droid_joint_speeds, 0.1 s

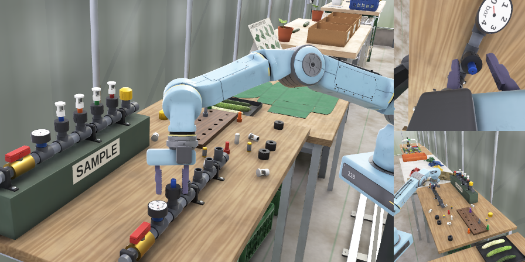R joints 6 65 21 43 -22 80 -97, 777 79 88, 8 34 -94, 97 -23 0, 46. Torso joints 512. Base. Camera 1078 882 571, -35 -86 -37, -93 36 5

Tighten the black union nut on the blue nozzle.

[-0.10, 0.28, -0.04, -0.68, -0.35, 0.81, -0.98, 0.36, 0.000, 0.000, 0.000, 0.00]
